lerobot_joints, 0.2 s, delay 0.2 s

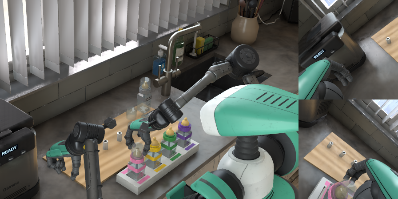R joints 139 21 -107 118 -95 75 -82, 422 30 150, 2 0 -100, 100 -1 2, 39, tips 13 18 124, 24 72 125, 6 72 124, -10 43 56, -22 42 51. L joints 141 88 -101 122 88 -87 35, 428 336 222, -1 0 -100, -100 -1 1, 34, tips 15 -22 124, 23 -71 125, 6 -71 125, -10 -40 66, -22 -39 59. Torso joints 233. Base. Camera -411 1057 1131, 53 -68 -51, -76 -64 7
{"right_j1.pos": 139.3, "right_j2.pos": 21.5, "right_j3.pos": -107.2, "right_j4.pos": 118.5, "right_j5.pos": -94.8, "right_j6.pos": 74.6, "right_j7.pos": -82.4, "right_grip.pos": 41, "right_thumb_x.pos": 13.0, "right_thumb_y.pos": 17.5, "right_thumb_z.pos": 124.0, "right_index_x.pos": 23.6, "right_index_y.pos": 72.2, "right_index_z.pos": 125.0, "right_middle_x.pos": 5.5, "right_middle_y.pos": 71.7, "right_middle_z.pos": 124.5, "right_ring_x.pos": -9.9, "right_ring_y.pos": 43.0, "right_ring_z.pos": 55.8, "right_little_x.pos": -21.8, "right_little_y.pos": 41.9, "right_little_z.pos": 50.8, "left_j1.pos": 141.3, "left_j2.pos": 87.8, "left_j3.pos": -100.7, "left_j4.pos": 122.5, "left_j5.pos": 87.8, "left_j6.pos": -86.8, "left_j7.pos": 35.4, "left_grip.pos": 35, "left_thumb_x.pos": 14.5, "left_thumb_y.pos": -22.1, "left_thumb_z.pos": 124.3, "left_index_x.pos": 23.3, "left_index_y.pos": -71.3, "left_index_z.pos": 125.3, "left_middle_x.pos": 6.1, "left_middle_y.pos": -70.8, "left_middle_z.pos": 125.2, "left_ring_x.pos": -9.9, "left_ring_y.pos": -40.3, "left_ring_z.pos": 66.0, "left_little_x.pos": -21.5, "left_little_y.pos": -39.5, "left_little_z.pos": 59.2, "t1.pos": 233.1, "forward.pos": 0.0, "left.pos": 0.0, "turn_left.pos": 0.0}

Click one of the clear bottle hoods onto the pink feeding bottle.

{"right_j1.pos": 139.3, "right_j2.pos": 21.6, "right_j3.pos": -106.9, "right_j4.pos": 118.3, "right_j5.pos": -94.3, "right_j6.pos": 74.8, "right_j7.pos": -83.0, "right_grip.pos": 47, "right_thumb_x.pos": 12.8, "right_thumb_y.pos": 14.1, "right_thumb_z.pos": 124.2, "right_index_x.pos": 23.5, "right_index_y.pos": 74.7, "right_index_z.pos": 125.0, "right_middle_x.pos": 5.5, "right_middle_y.pos": 74.1, "right_middle_z.pos": 124.5, "right_ring_x.pos": -10.0, "right_ring_y.pos": 43.2, "right_ring_z.pos": 55.7, "right_little_x.pos": -21.2, "right_little_y.pos": 41.1, "right_little_z.pos": 51.5, "left_j1.pos": 141.3, "left_j2.pos": 87.7, "left_j3.pos": -100.7, "left_j4.pos": 122.4, "left_j5.pos": 87.9, "left_j6.pos": -86.9, "left_j7.pos": 35.4, "left_grip.pos": 35, "left_thumb_x.pos": 14.7, "left_thumb_y.pos": -21.5, "left_thumb_z.pos": 124.4, "left_index_x.pos": 23.3, "left_index_y.pos": -71.2, "left_index_z.pos": 125.3, "left_middle_x.pos": 6.0, "left_middle_y.pos": -71.2, "left_middle_z.pos": 125.2, "left_ring_x.pos": -9.9, "left_ring_y.pos": -40.4, "left_ring_z.pos": 66.1, "left_little_x.pos": -21.3, "left_little_y.pos": -39.5, "left_little_z.pos": 59.2, "t1.pos": 233.3, "forward.pos": 0.0, "left.pos": 0.1, "turn_left.pos": 0.0}
